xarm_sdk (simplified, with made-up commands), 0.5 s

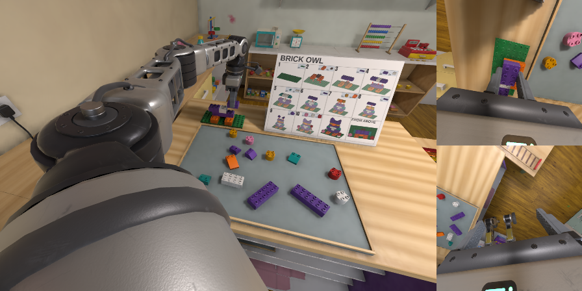R 496 -220 340, 0 0 -100, 0 -100 0, 110. L 462 607 95, 0 -1 -100, -70 -72 0, 30. Base. Head 60 43. Camera 81 72 455, 36 63 -68, 87 -50 0
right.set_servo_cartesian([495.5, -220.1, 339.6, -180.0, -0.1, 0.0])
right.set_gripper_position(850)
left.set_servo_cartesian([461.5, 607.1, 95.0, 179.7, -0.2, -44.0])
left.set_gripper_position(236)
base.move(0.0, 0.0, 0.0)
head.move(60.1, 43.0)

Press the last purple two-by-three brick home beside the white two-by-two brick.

right.set_servo_cartesian([495.5, -220.2, 339.3, -180.0, 0.0, 0.0])
left.set_servo_cartesian([461.4, 607.9, 88.6, 179.9, -0.1, -44.0])
left.set_gripper_position(0)
